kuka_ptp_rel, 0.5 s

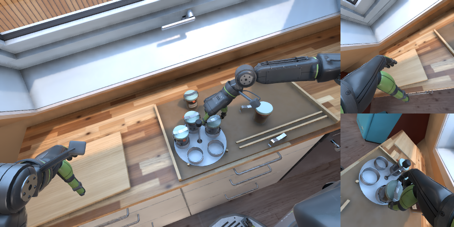R joints 108 53 -111 103 120 -46 -39, 477 -152 106, 8 2 -100, 24 97 4, 48, tips 14 5 124, 16 90 126, 7 45 63, -10 43 56, -22 42 51. L joints 106 66 -66 104 83 -96 35, 463 337 306, 0 0 -100, -100 0 0, 96, tips 15 12 123, 21 -106 124, 4 -106 125, -13 -107 122, -28 -104 102. Torso joints 434. Base. Camera 149 156 720, 60 -23 -77, -53 -84 -16

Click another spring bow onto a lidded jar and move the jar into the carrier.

R: PTP_REL {A1 -0.05, A2 0.08, A3 -0.03, A4 0.24, A5 -0.21, A6 0.16, A7 0.16}
R: GRIP(65.6)
R: SET_thumb({thumb_x 0.1, thumb_y -23.6, thumb_z -0.1})
R: SET_index({index_x 0.0, index_y 21.4, index_z -1.2})
R: SET_middle({middle_x 0.0, middle_y -1.5, middle_z 6.4})
R: SET_ring({ring_x 0.1, ring_y -2.2, ring_z 6.1})
R: SET_little({little_x 0.4, little_y -1.6, little_z 4.7})
L: PTP_REL {A1 0.03, A2 0.07, A3 0.03, A4 0.11, A5 0.04, A6 -0.04, A7 0.04}
